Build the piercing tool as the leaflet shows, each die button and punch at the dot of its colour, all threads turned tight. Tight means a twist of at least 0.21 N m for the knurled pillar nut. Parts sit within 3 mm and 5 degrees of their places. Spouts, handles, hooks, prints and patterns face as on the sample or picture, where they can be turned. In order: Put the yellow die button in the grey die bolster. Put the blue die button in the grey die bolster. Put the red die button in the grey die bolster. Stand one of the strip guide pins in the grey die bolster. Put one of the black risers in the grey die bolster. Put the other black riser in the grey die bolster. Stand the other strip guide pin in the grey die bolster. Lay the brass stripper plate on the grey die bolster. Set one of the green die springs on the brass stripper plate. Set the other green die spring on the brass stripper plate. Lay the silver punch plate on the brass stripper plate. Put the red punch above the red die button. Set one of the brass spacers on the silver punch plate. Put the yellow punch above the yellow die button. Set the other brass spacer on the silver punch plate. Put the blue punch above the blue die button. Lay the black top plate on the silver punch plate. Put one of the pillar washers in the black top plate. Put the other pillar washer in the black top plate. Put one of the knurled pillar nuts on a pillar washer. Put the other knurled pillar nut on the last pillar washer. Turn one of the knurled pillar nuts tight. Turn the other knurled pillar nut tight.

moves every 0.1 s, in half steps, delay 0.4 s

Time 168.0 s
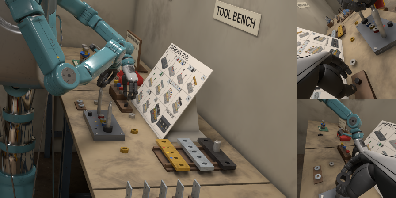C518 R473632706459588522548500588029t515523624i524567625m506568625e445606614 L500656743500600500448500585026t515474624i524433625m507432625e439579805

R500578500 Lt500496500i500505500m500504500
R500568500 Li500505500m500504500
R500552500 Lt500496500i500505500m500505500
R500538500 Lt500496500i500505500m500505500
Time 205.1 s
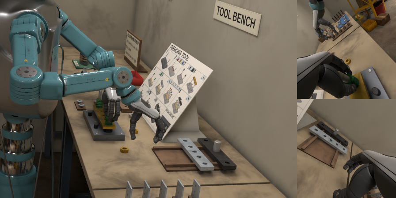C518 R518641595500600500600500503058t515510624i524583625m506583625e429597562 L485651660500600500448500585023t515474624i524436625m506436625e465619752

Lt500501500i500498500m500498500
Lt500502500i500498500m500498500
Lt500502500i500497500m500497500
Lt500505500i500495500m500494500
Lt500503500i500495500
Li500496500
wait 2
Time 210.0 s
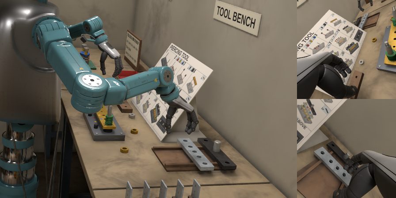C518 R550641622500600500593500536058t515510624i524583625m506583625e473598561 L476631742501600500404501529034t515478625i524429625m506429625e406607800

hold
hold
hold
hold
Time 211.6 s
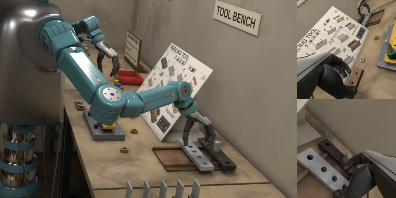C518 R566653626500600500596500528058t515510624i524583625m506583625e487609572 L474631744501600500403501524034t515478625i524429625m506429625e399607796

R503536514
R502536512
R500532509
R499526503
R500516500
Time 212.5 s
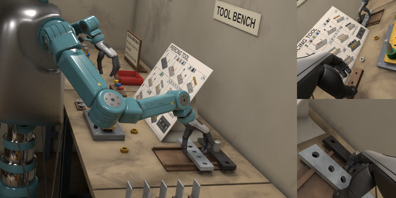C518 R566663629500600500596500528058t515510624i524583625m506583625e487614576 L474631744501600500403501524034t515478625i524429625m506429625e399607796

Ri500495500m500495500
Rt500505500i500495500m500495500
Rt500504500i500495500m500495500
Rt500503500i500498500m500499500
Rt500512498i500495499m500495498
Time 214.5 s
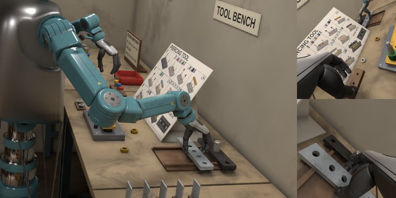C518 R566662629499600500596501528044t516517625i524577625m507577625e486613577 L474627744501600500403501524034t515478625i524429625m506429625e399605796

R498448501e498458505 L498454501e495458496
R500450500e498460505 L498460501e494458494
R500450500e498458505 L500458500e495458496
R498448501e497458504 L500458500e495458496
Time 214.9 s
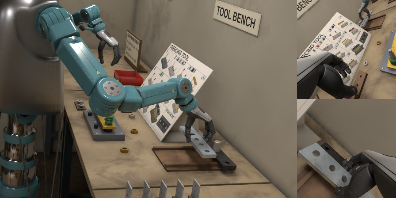C518 R567650629500600500596499527044t516517625i524577625m507577625e485605578 L474617744500600500403500524034t515478625i524429625m506429625e399596794

R498448501e497458504 L497456499e495458496
R498450501e497458504 L497460499e495460496
R498450501e499458503 L498458501e495460496
R498452501e500458504 L498460501e495460496
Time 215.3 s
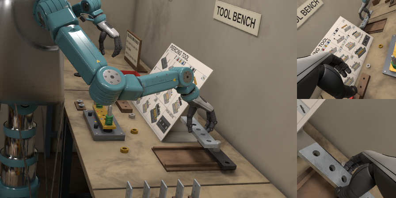C518 R567640629500600500596500528044t516517625i524577625m507577625e484596579 L474607744501600500403500524034t515478625i524429625m506429625e398587793

R500450500e500458504 L498458501e495458496
R500450500e500458504 L498458501e496458497
R500452500e499458503 L498460501e496460497
R498454501e499460503 L498460501e496462497
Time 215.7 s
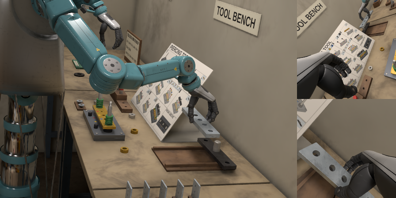C518 R567631629500600500596499527044t516517625i524577625m507577625e484588580 L474598744500600500403500524034t515478625i524429625m506429625e397578792

R498452501e499460503 L498460501e498462496
R498450501e500460504 L498458501e498460496
R498450501e500458504 L498458501e498460496
R498450501e500458504 L498458501e498460496
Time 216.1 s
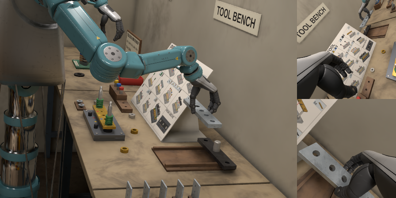C518 R567623629500600500596500527044t516517625i524577625m507577625e483579581 L474590744500600500403500524034t515478625i524429625m506429625e397569791

R497450499e500458504 L497460499e498460496
R498452501e500460504 L497460499e498460496
R498458501e498462505 L498466501e496462497
R498468501e499468507 L498474501e494470497
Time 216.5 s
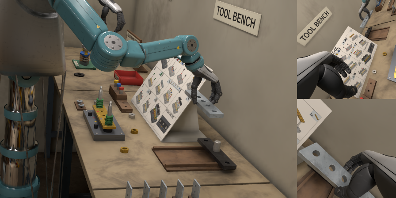C518 R567614629500600500596500527044t516517625i524577625m507577625e483571582 L474581744500600500403500524034t515478625i524429625m506429625e396561791

R500478500498500501500e498482505 L498486501e496482497
Le499496498
R498490501
hold
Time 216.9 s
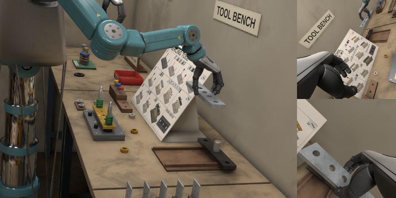C518 R567606629500600501596499527044t516517625i524577625m507577625e482563583 L474573744501600500403500524034t515478625i524429625m506429625e396552790

hold
R482486509 L503516510500502500500
R464486521 L511540521500504500500
R444490536 L519566531500506500500
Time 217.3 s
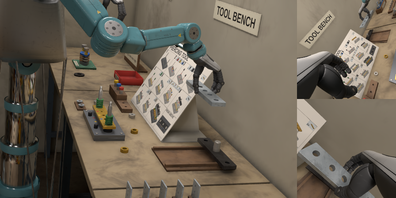C518 R567605629500600500596500527044t516517625i524577625m507577625e482561584 L474572744500600500403500524034t515478625i524429625m506429625e395550789

R429494545 L521582536500508500500
R415500554500498500500 L523590540500510500500
R408502558 L523592540499512498500
R406504561 L525594539501512497500
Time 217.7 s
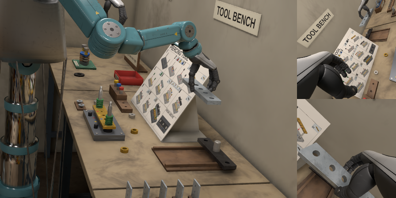C518 R562604632500600500596500527044t516517625i524577625m507577625e480562582 L476578747500600500403500526034t515478625i524429625m506429625e394551789

R406506561 L523594540502510499500
R405508560 L522594538500510500500
R405508560t503524494 L522596538500512500500
R405510560 L523596535501512497500
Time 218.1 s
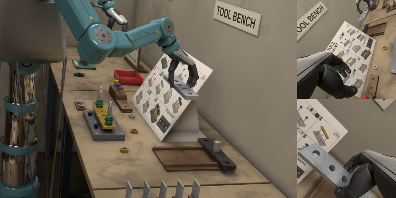C518 R544606643500600500596500528044t516517625i524577625m507577625e474566581 L481598755500600499406500534034t515478625i524429625m506429625e391556787

R407512560 L522596533501510497500
R407514560 L519592531502510499500
R407516559 L517586527502508499500
R407518559502498499500 L511566521502506499500
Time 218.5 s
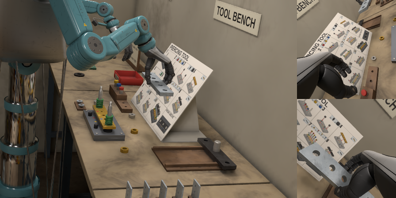C518 R523610655500600500596500528044t516517625i524577625m507576625e467573584 L487618763499600499409500542034t515478625i524429625m506429625e394561783

R407520559 L505544513
R408522558 L502522508
R415528554
R430532544
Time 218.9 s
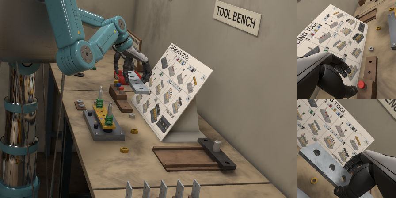C518 R503614668500600500596500528044t517517624i524577625m507576625e458581591 L491638769500600499412501547034t515478625i524429625m506429625e403565775

R447534533e473508521
R469530519t500524494e487504509
R486524507
R496510502
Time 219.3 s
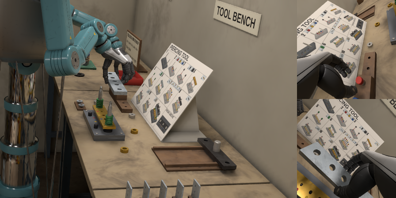C518 R484621679501600500596499529044t517517624i524577625m507576625e447587600 L491642771500600500412501548034t515478625i524429625m506429625e407567772

R498498501501500502500
hold
R500492500
hold
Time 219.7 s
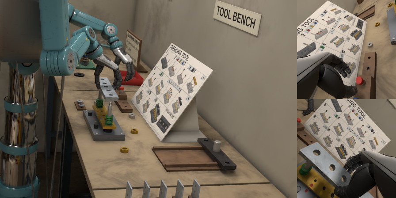C518 R479629683501600500596499529044t517517624i524577625m507576625e443588603 L491642771500600500412500548034t515478625i524429625m506429625e407567772

hold
R501502502496498500500
R504510503493496499500
R501516502
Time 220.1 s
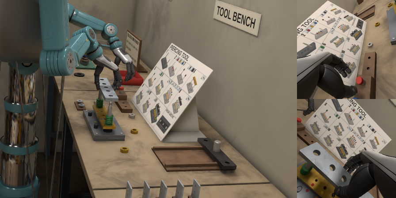C518 R479629683500600500596500529044t516517624i524577625m507576625e443588603 L491642771500600500412500548034t515478625i524429625m506429625e407567772

R500516500
R497510499
hold
hold
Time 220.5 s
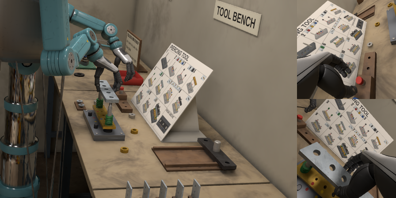C518 R479631683500600497595501530044t516517624i524577625m507576625e443589604 L491642771500600500412500548034t515478625i524429625m506429625e407567772

hold
R500492500
R500494500
R501502502500502500500
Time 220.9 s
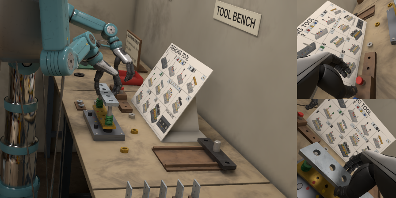C518 R479634683500600497595500530044t516517624i524577625m507576625e443589604 L491642771500600500412500548034t515478625i524429625m506429625e407567772

R501512502
R498514501
R498510501499500498500
R500504500t500524494m499488496
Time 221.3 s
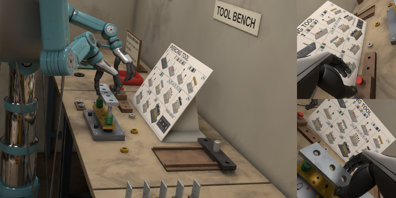C518 R479635683500600497595500530044t516517624i524577625m507576625e443589604 L491642771500600500412500548034t515478625i524429625m506429625e407567772

hold
R500492500
hold
R500494500 L499502498
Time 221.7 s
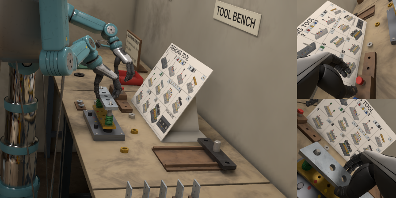C518 R479639683501600497596500530044t516517624i524577625m507576625e442589604 L491642771500600500412500548034t515478625i524429625m506429625e407567772

R500508500 L501512493
R500522500 L501526488
R500524500 L501536486
R500518500 L501538488t500497500i500502500m500503500
R500514500 L501532493t500495500i500504500m500505500
R500510500 L500524496t500495500i500504500m500505500
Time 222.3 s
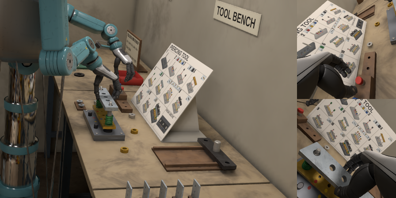C518 R479640683501600497596500530044t516517624i524576625m506576625e442589605 L491643770500600500412500548034t515478625i524429625m506429625e407567771

R500504500 L500512500t500495500i500504500m500505500
L500504500t500495500i500504500m500505500
Lt500495500i500504500m500505500
Lt500496500i500504500m500505500
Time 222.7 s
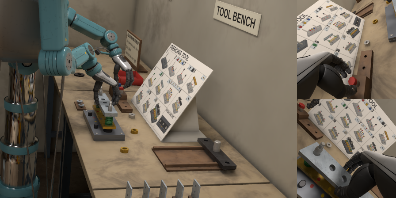C518 R479646683501600497596500529044t516517624i524576625m506576625e441589605 L492650768500600500412500548029t515475625i524431625m506431625e411569766

Lt499500500i500504500m500500499
Li500504500m500500499
Lt500500499i500505500
Lt501494499i499500500m500502500
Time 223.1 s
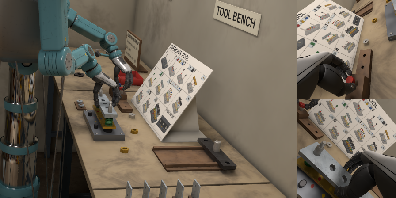C518 R479646683501600497596500529044t516517624i524576625m506576625e441589605 L492652768500600500412500548018t515470625i524436625m506437626e412569765

Lt501489498i499501499m500504499
hold
R500504500t500519497i499491499m500491498 Lt501490497i499505498m500505498
Rt500506499i500497499m500497499
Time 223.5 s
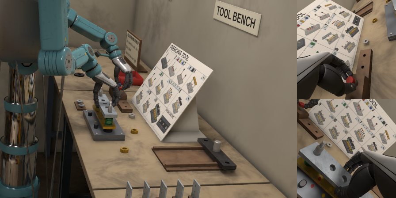C518 R479646683501600497596500529044t516517624i524576625m506576625e441589605 L492652768500600500412500548017t515471625i524440626m506437625e412569765

Rt500499500i500501500m500501500
R500502500t500499500i500502500m500501500
Rt500499500i500502500m500502500
Rt500498500i500502500m500503500
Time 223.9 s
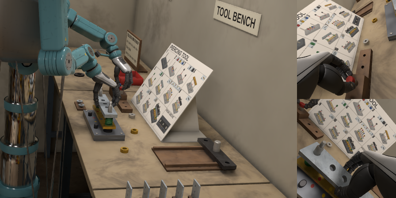C518 R479646683501600497596500530044t516517624i524576625m506576625e441589605 L492652768500600500412500548015t515468625i524438625m506437625e412569765

Rt500495500i500505500m500506500
Rt500495500
Rt500497500m500503500
hold
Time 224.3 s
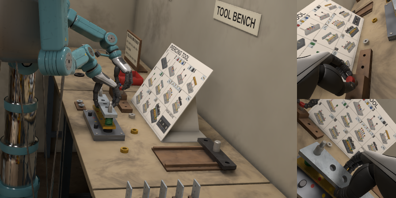C518 R479647683501600497596500529049t516514624i524579625m506578625e441589605 L492652768500600500412500548015t515468624i524439625m507437625e412569765

L500496500
Rt500501500 L500482500
R499496498 L500462500
R499488498e507498496 L500442500
R500480500 L497430495m499506498
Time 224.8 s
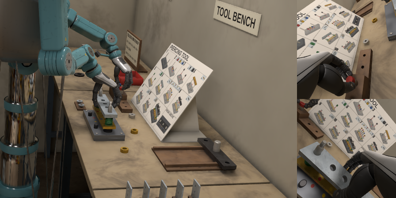C518 R479647683501600497596500530059t516510624i524583625m506583625e441589605 L492652768500600500412500548015t515468624i524439625m507437625e412569765

R500472500 L492430468t501489497m499507497
R502466499t500503500i500497500m500497500 L485434438t501488497i499506498e465488532
R512470496500492500500t500505500i500495500m500495500 L482438419m500507497
R524478494500482500500i500495500 L480438411
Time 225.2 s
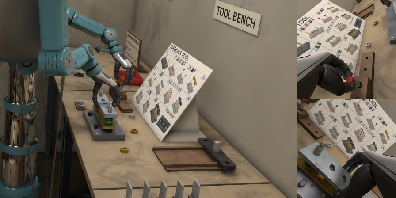C518 R479646683501600497596500530058t516510624i524583625m506583625e441589605 L492645768500600500412500548015t515468624i524439625m507437625e408568770

R536486490501474502500i500499500m500499500 L479442405t501487496
R540490490501468502500t500507500i500497500m500497500 L480444402
R542496489503466501500t499500500i500499500m500499500 L480448402
R544500488503466501500t500505500i500496500m500497500 L477452401
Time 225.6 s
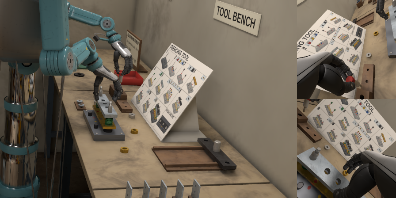C518 R480639683501600497595500532053t516513624i524581625m506581625e443588604 L489630757501600501412500548014t515468624i524439625m506438625e400566776

R544506488500466500500t500498500i500501500m500500501 L478458399
R544510488500464500500i500501500m500501500 L477464397
R542512489503464501500m500501500 L476472395
R542514489503466501500 L476482395
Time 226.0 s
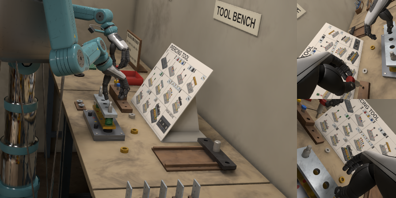C518 R488637681501600498586500552044t516518624i524577625m506578625e453585597 L485619736501600501412500548014t515468624i524439625m506438625e398567776

R541514487501466502500 L477494397
R541514487501466502500 L479504405
R540514490501468502500 L484516431
R536514492501472502500 L491522462
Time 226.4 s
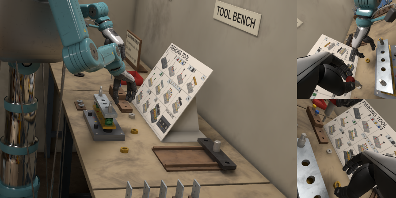C518 R497639679502600499569500572046t515516624i524578625m506578625e463579591 L480611714501600500412500548014t515468624i524439625m506438625e401572768

R534510491501480502500 L495516487
R528506492501488502500
R516504496
L500500500
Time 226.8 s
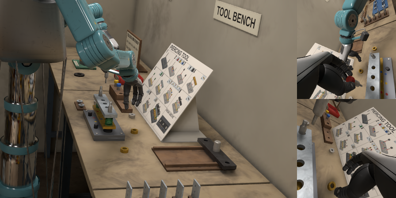C518 R506642676501600500549500587047t515516624i524578625m506578625e474571590 L476611695500600500412500548014t515468624i524439625m506438625e405578757

hold
hold
hold
L500516500
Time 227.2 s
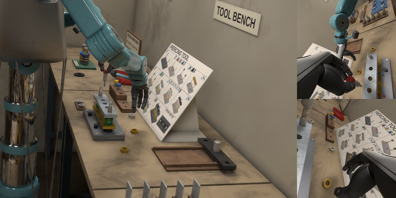C518 R512644675500600500540500592047t515516624i524578625m506578625e480567591 L476614693500600500412500548014t515468624i524439625m506438625e404579756

L498536501501500502500
L498552501
L498558501
L498556501
L500550500
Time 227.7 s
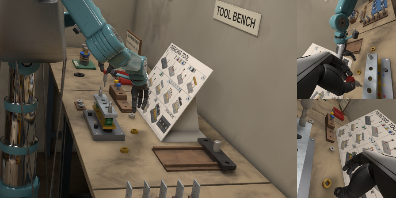C518 R512644675500600500540500592047t515516624i524578625m506578625e479567591 L476615693500600500412500548014t515468624i524439625m506438625e404579755

L500550500
L500550500t500488497m500508497
L500546500
L499536498
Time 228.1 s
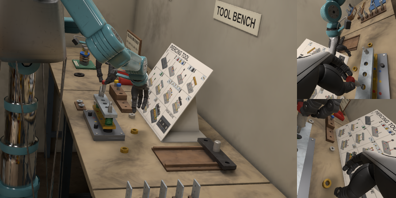C518 R512644675500600500540500592047t515516624i524578625m506578625e479567591 L475627693499600501412499548014t515468624i524439625m506438625e401581754

L499528498
L500522500e502500499
Re504496498 L500514500
hold
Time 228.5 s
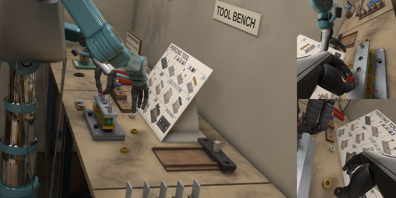C518 R512644675500600500540500592047t515516624i524578625m506578625e479567591 L475637693499600501412499548014t515468625i524439625m506438625e399582751

hold
hold
hold
R501508502500494500500t500502500i500498500m500498500 Lt500490497i500504499m500506498
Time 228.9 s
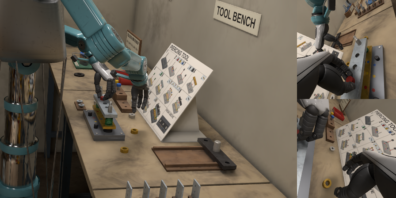C518 R512644675500600500540500592047t515516624i524578625m506578625e480567591 L475642693499600500412499548014t515468625i524439625m506438625e400583751

R501516502500486500500t500504500 Lt500497499i500501500m500502499
R504524503500478500500t500502500m500498500 Lt500501500i500499500m500499500
R505530504500472500500t500505500i500498500m500498500 L500496500t500501500i499499500m500499500
R505532504500468500500t499500500i500499500m500499500 L500490500t500502500i500498500m500498500
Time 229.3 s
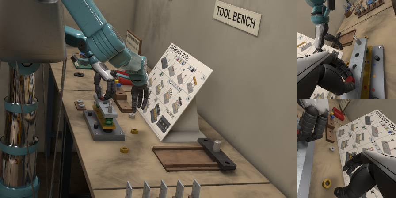C518 R512644675500600500540500592047t515516624i524578625m506578625e480567591 L475642693500600500412499548014t515468625i524439625m506438625e400583751

R506532503500468500500 L501482502t500502500i500497500m500498500
R506530503499470498500t500498500 L501476502t500506500i500494500m500495500
R505528504502472499500 L500468500t500502500i500498500m500499500
R501524502500478500500 L500460504t501506500i500494500m500494500
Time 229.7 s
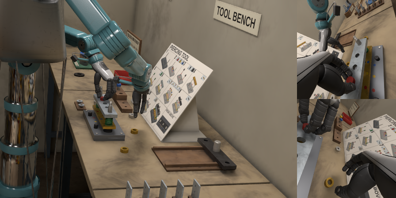C518 R512650676500600500523500597040t516520625i524575625m506575625e484565595 L475642693500600500412500548018t515470625i524438625m506437625e400583751

R500518500500486500500 L503454514500502500500
R501510502 L507456539m500496500
L514464565500504500500
L517486584500504500500
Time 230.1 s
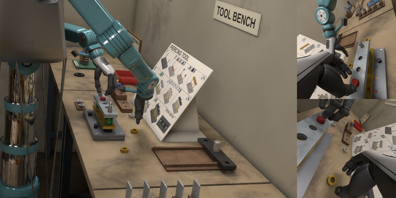C518 R514656677500600500502500600041t515518625i524575625m506575625e486565602 L476636693500600500412500548025t514474625i524434625m507433625e400582752

L519510592500504500500
L520526593500504500500
L518534590500506500500t500500499
L519540587
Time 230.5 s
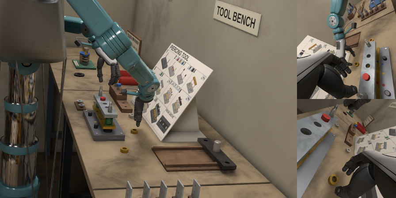C518 R514658677500600500498500600042t515518625i524575625m506575625e485567605 L477627703500600501413500550034t515478625i524429625m507429625e400578759

L518544585500504500500
L517542579500504500500
L514538569500504500500
L509532552
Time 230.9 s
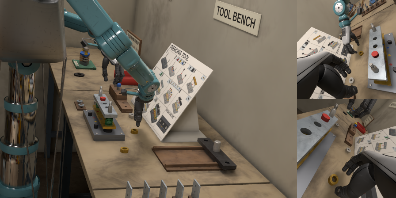C518 R514658677500600500498500600042t515518625i524575625m506575625e485567605 L481633723500600500415500553034t515478624i524429625m507429625e399572769

L507522535
L504510516
hold
hold
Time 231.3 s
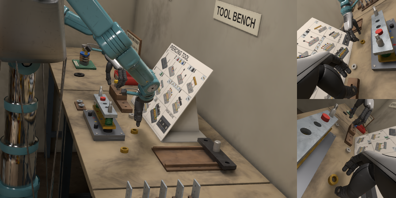C518 R514658677500600500498500600042t515518625i524575625m506575625e485567605 L484642739500600500417500555034t515478624i524429625m507429625e401569773

hold
R495514503
R489528506
R489536508
R492536506t500503500i500497500m500497500
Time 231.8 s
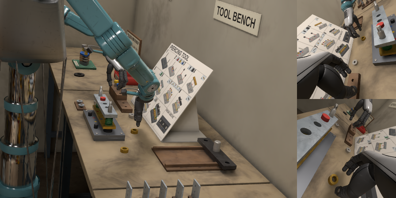C518 R514658677500600500498500600042t515518625i524575625m506575625e485567605 L485644742500600500417500555034t515478624i524429625m507429625e402568773

R496532505t500505500i500495500m500495500
R496526502t500505500i500495500m500495500
R498514501t500505500i500495500m500495500
Rt500505500i500495500m500495500
